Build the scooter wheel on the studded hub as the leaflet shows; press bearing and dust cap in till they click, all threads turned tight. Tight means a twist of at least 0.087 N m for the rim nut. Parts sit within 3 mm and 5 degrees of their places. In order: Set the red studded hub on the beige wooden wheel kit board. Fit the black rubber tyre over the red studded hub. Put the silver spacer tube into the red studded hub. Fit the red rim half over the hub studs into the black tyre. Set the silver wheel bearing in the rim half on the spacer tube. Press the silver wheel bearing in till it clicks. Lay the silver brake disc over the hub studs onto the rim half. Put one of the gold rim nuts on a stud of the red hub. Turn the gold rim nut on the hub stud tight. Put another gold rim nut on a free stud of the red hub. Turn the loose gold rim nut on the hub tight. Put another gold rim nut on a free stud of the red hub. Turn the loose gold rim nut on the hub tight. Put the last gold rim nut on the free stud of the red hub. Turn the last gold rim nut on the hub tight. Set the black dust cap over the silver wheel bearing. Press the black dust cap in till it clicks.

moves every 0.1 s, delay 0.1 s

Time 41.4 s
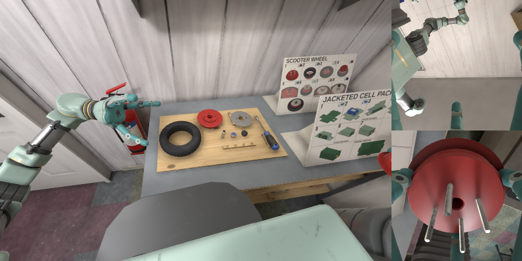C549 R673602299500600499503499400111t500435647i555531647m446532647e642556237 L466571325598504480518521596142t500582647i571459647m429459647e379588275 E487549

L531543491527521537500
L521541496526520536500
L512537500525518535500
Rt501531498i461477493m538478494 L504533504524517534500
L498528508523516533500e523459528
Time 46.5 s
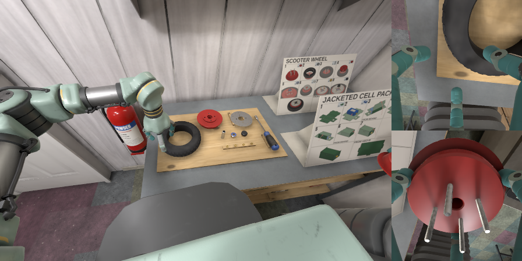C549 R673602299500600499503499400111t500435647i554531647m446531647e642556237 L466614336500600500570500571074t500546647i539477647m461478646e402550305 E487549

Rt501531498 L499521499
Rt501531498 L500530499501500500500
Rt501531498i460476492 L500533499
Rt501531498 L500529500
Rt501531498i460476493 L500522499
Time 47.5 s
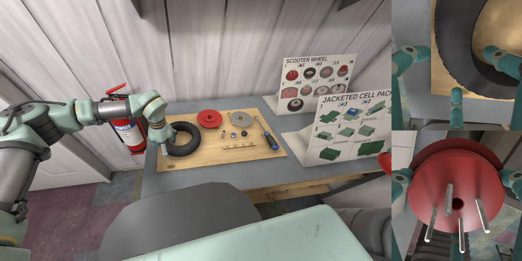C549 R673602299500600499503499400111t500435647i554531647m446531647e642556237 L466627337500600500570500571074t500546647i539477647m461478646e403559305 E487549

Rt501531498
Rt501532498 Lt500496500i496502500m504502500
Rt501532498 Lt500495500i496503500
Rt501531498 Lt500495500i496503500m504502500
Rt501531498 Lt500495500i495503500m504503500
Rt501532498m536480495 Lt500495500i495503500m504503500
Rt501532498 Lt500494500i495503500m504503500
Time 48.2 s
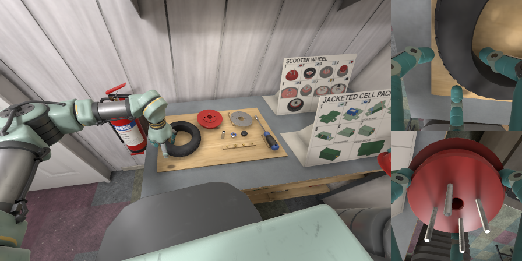C549 R673602299500600499503499400111t500435647i554531647m446531647e642556237 L466627337500600500570500571064t500540647i535480647m465480647e403559305 E487549

Rt501531498 Lt500494500i495503500m504502500
Rt501531498 Lt500494500i495503500m504502500
Rt501531498 Lt500494500i495503500m504502500
Rt501532498 Lt500500499i495503500m504502500
Rt501532498 Lt500501499i495503499m504502500
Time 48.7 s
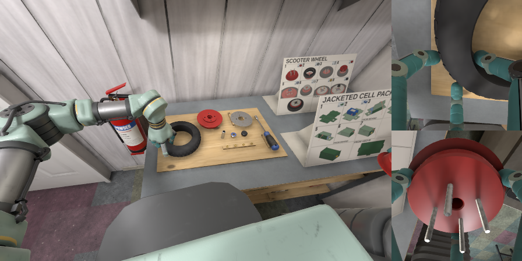C549 R673602299500600499503499400111t500435647i554531647m446532647e642556237 L466627337500600500570500571049t500532647i527484647m471483647e403559305 E487549

Rt501531498 Lt500497499i498501499m501501500
Rt501531498i461476493 Lt500484495i484509493m514509494
Rt501532498 Lt500472489i472517484m528516485
Rt501532498i460476493 Lt500466483i464522475m535521476
Rt501532498 Li469523476m530521479
Rt501531498i461476493 Lt500466482i474524478m521523483
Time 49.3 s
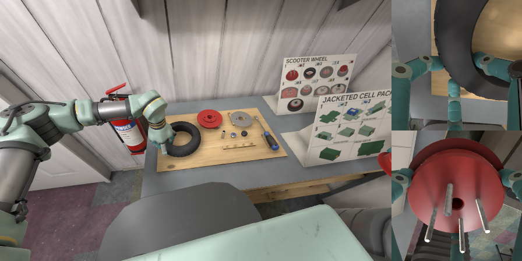C549 R673602299500600499503499400111t500435647i554531647m446532647e642556237 L466627337500600500570500571034t500530646i517485645m484485643e403559305 E487549

Rt501531498 Lt500467484i478525480m515523486
Rt501532498 Li479526481m515524486
Rt501532498i460476493
Rt501532498 Lt500467483i480526481m514524486
Rt501532498
Rt501532498i461477493 Li481527481m513525487
Rt501532498
Rt501532498 Li483527482m511525488
Rt501531498i460476493
Rt501531498 Li484528482m510526488
Rt501532498
Rt501532498 Lt500466482i485528483m508526489
R495496498t501532498i461476493 L499497499
R477497498500498500500t501532498 L499493499t500465482i486529483m506526489
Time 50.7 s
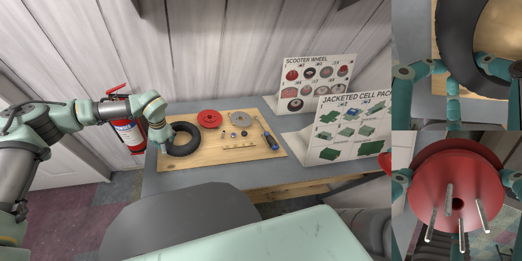C549 R673602299500600499503499400111t500435647i554531647m446532647e642556237 L466627337500600500570500571031t500532646i514486644m487486642e403559305 E487549

R455499497500497500500t501532498 L499487499
R436500496500496500500t501532498i461477493 L498477499i488529484m505526490
R426501495500495500500t501532498 L496469501
R423501495500495500500t501532498i460476493 L490469507i490529485m504526491
R423501496500495501500t501532498 L484474514
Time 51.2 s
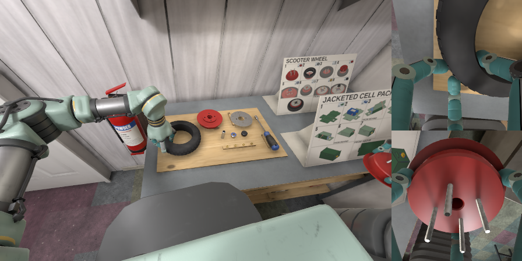C549 R658603299501600499507499400111t500435647i554531647m446532647e641558231 L466623336499600499570501571031t500534647i513488643m486489642e403556305 E487549

R424501499500495501500t501532498e500512504 L476482522t500461480i492527487m504523492
R424501503500495501500t501532498 L470487526
R425500508500493501500t501532498m535480495 L466492530502500498500
R426499513500492501500t501532498 L465494531503500497500
R427499517500491501500t501532498e505503545 L464495532
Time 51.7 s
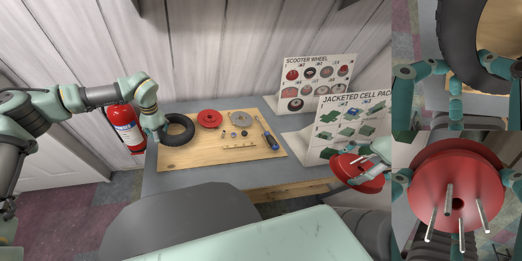C549 R627604300501600499515499401111t500435647i554531647m446532647e642562234 L457617346499600499570502571031t500535647i512489643m485490642e401550304 E487549

R429499522501491500500t501532498e504500556 L464496532
R430498526501490500500t501532498 L464496531
R431498530501490500500t501532498 L465496531
R432497532500490501500t501532498 L464496531
R431497533500490501500t501532498 L466496530
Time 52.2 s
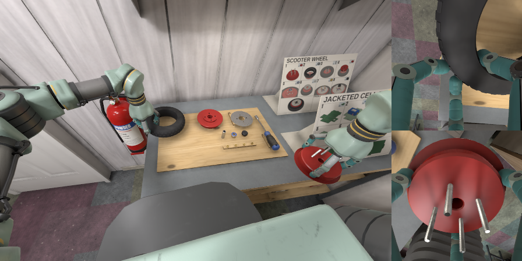C549 R604605308501600500525499403111t500435647i554531647m446532647e643560251 L445617357500600500570500571031t500535647i512489643m485490642e400550303 E487549

R431497532500490501500t501532498 L474496522
R430498530500489501500t501532498 Lt500460479i493527488
R429498527501489501500t501532498e466460582
R428499525501488501500t501532498
R427498523501488501500t501532498 L499496498
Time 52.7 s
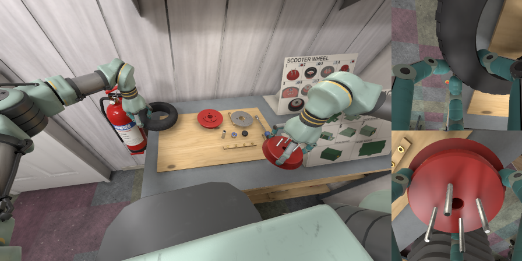C549 R576606321501600499540499408111t500435647i554531647m446532647e634545287 L437616365500600500570500571031t500535647i512489643m485490642e401549303 E487549

R426498521500488501500t501532498
R424499518500487501500t501532498
R423499516500487501500t501532498
R423499515501487501500t501532498
R423499513501487501500t501532498
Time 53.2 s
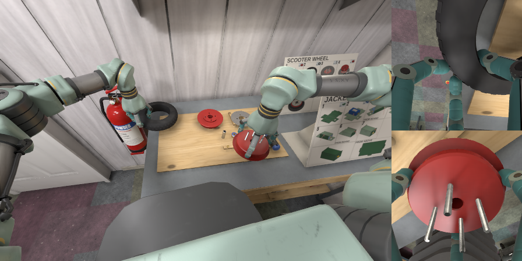C549 R549607329501600499554499416111t500435647i554531647m446532647e613537313 L437616365500600500570500571031t500535647i512489643m485490642e401549303 E487549

R424499513501487501500t501532498 Lt500460478i494526489m504522493
R424499512501487501500t501532498
R426501512500487501500t501532498
R428504512500487500500t501532498
R433509511500490500500t501532498
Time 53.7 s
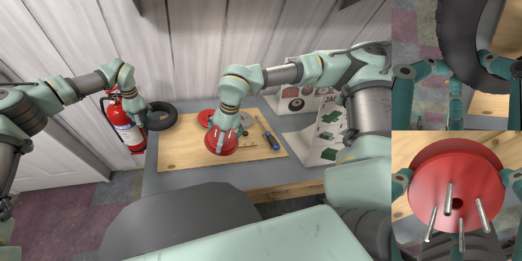C549 R524608334500600500566500425111t500435647i554531647m446532647e593536327 L437616364500600500570500571031t500535647i512489643m485490643e402549303 E487549

R437513510t501532498 L500496498502500498500
R443517508501497501500t501532498
R447521507t501532498
R450524507t501532498
R454524506t501532498
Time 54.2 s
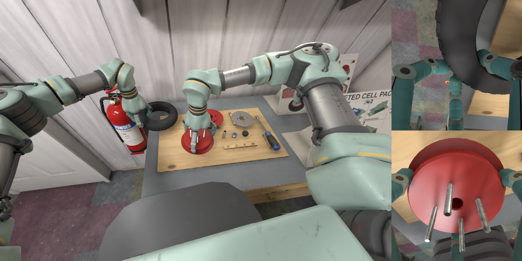C549 R501614339501600500573499431111t500435647i554531647m446532647e569540336 L437616364500600500570500571031t500535647i512489643m485490643e402549303 E487549

R466517504t501532498
R480509502t501532498
Rt501532498
Rt501532498
Rt501532498
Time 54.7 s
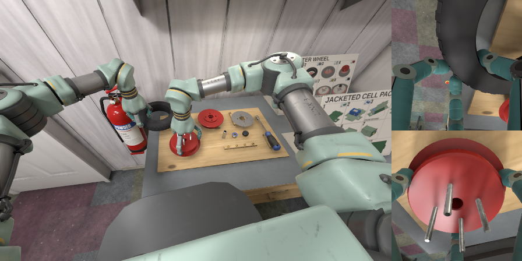C549 R489622341500600500573500431111t500435647i554531647m446532647e557545338 L437616364500600500570500571031t500535647i512489643m485490643e402549303 E487549

R501496498t501532498
Rt501532498
Rt501532498
R502496498t501532498 L501496499
R503496499t501532498 L502496499
Rt501532498m535481495
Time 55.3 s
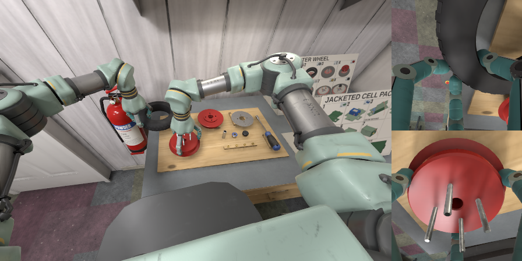C549 R489622341500600500573500431111t500435647i554531647m446532647e557545338 L437616364500600500570500571031t500535647i512489643m485490643e402549303 E487549

Rt501532498
Rt501532498i461476493 L502495498i495526490
Rt501532498
Rt501532498
Rt501532498
R501499498t501532498
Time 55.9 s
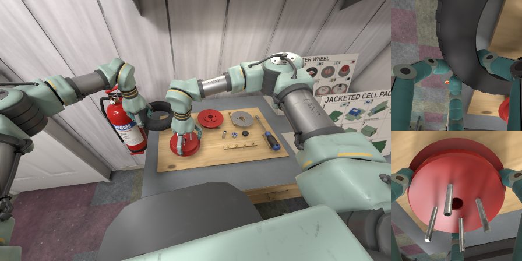C549 R489622341500600500573500431111t500435647i554531647m446532647e557545338 L438616364500600500570500571031t500535647i512489643m486490643e402549303 E487549

R501508498t501532498
R500516497t501532498
R500518497t501532498
R500516498t501532498
R500512498t501532498
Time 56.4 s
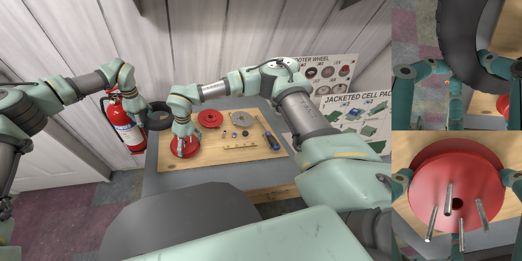C549 R489627341500600500573500431111t500435647i554531647m446532647e557548338 L438616364500600500570500571031t500535647i512489643m486490643e402549303 E487549

R500508498t501532498
Rt502532498
Rt502532498
Rt502532498
Rt502532498m534481496
Rt502532498
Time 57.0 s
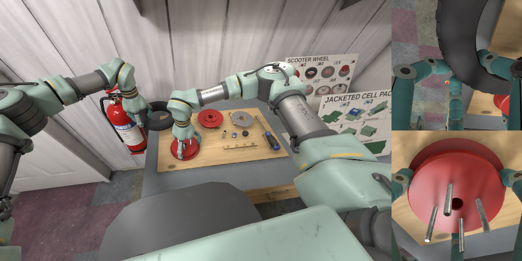C549 R489630341500600500573500431111t500435647i554531647m446532647e556551338 L438616364500600500570500571031t500535647i512489643m486490643e402549303 E487549

Rt502532498i460476493
R501499499t501519501i475485499m521488500
Rt500503500i496497500m504498500
Rt500499500i501501500m499501500
Rt500498500i502501500m498501500
Rt500497500i503501500m498502500
Rt500494500i505503500m495503500
R501499498t500493500i507504500m493504500
Rt500496500i505503500m495502500
Rm498501500
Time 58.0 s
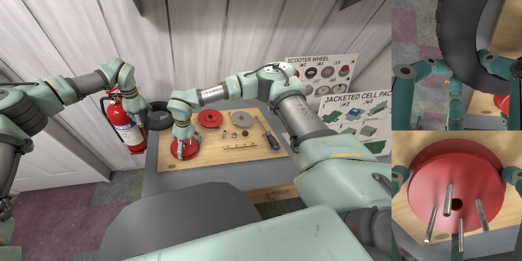C549 R489630341500600500573500431126t500427647i561535647m439536647e556551338 L438616365500600500570500571031t500535647i512489643m486490643e402549303 E487549

Rt500501500
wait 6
R501495499
R501486499
R501476499
R501468498
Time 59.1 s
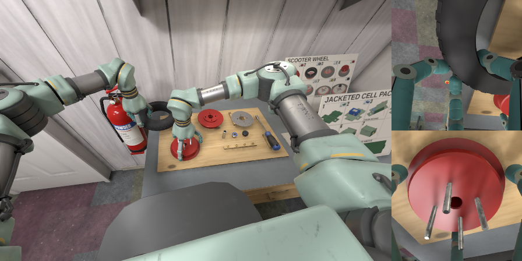C549 R489628341500600500573500431130t500427647i563536647m437537647e557549338 L438616365500600500570500571031t500535647i512489643m486490643e402549303 E487549

R500465498
R500464498
R500464499
R501465499
R501468499
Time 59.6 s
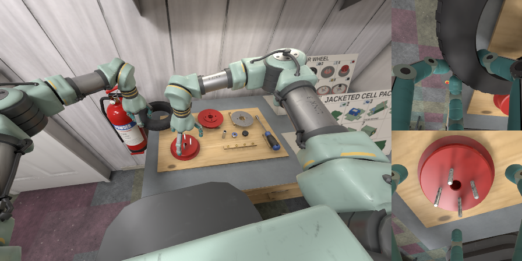C549 R489617341500600500573500431130t500427647i563536647m437537647e558543338 L438616365500600500570500571031t500535647i512489643m486490643e402549303 E487549

R501477498
hold
hold
hold
hold
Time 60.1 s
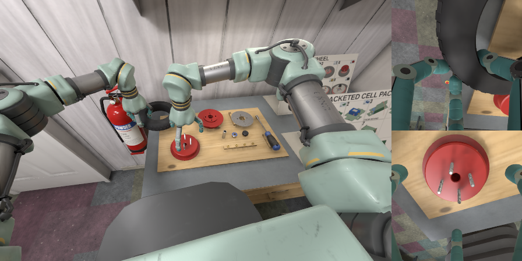C549 R489610341500600500573500431130t500427647i563536647m437537647e558538337 L438616365500600500570500571031t500535647i512489643m486490643e402549303 E487549

R518499505t500503500i499499500m502499500 L500480499
R537500510t500511500i491495500m509495500 L501464498
R554500516t500512500i490495500m510494500e546497494 L504452495
R561500517t500509500i491495500m510494500 L509451490
R563500518t500505500i491495500m510494500 L519461479e497483498
R564501518t500504500i490494500m510494500 L528473469
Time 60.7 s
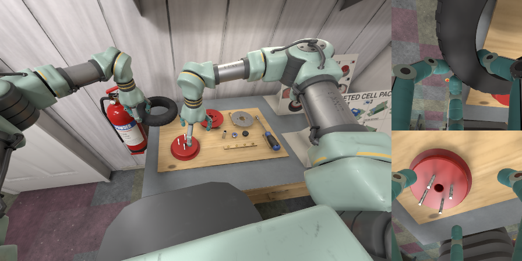C549 R501611345500600500573500431108t500438647i554531647m447531647e570537336 L438606364500600500570500571031t500535647i512489643m486490643e402543302 E487549

R563501518t500505500i490494500m510494500 L537484459
R563500518t500507500i490494500m510494500 L542491452
R563499518t500508500i490494500m510494500 L545493449
R560500517t500508500i490494500m510494500 L546495447
R545500512500500499500t500508500i489494500m511494500 L547496447
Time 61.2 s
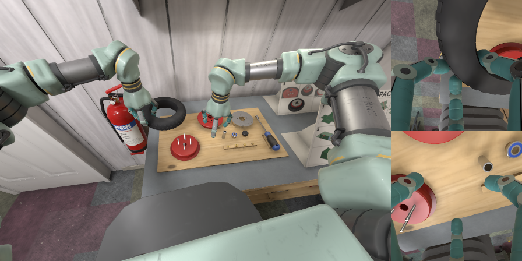C549 R524611352500600500573500431080t500447647i540523647m461522647e590537329 L451600350500600500570500571031t500535647i512489643m485490643e400540301 E487549

Rt500511500i489494500m511494500 L546498448
R511499502t500512500i489494500m511494500 L543501450
Rt500512500i490494500m505497500 L538506455
Rt500512500i495497500m505497500 L529515464
Rt500512500i496498500 L520524476
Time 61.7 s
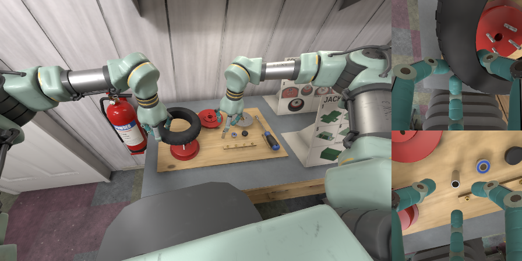C549 R536612356500600500573500431046t500463647i524514647m476514647e597537326 L467601332500600500570500571031t500535647i512489643m486490643e403541304 E487549

Rt500503499i494497498m506496498 L511534486
Rt500510496i484491493m516491493 L505538493e504532504
Rt500503499i497498498m503498498 L501530497e502526501
Rt500511497i491494495m510495495 L500517498e501517500
Rt500498503i509505504m492505504 Le500509500
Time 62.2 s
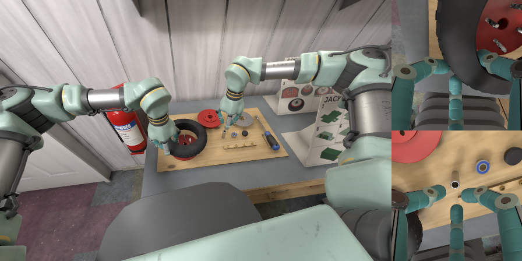C549 R536611356500600500573500431018t500477644i512507643m487507643e597537325 L473613326500600500570500571031t500535647i512489643m485490643e406550306 E487549

Rt500498502
hold
hold
Ri501501500
hold
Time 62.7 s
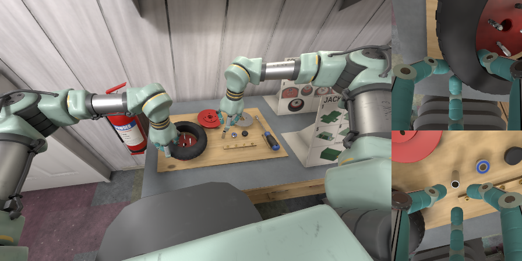C549 R536612356500600500573500431031t500476646i521512647m480512647e597537325 L473616326500600500570500571031t500535647i512489643m485490643e406552306 E487549

R498498499 L498497499
hold
hold
L498496499
hold
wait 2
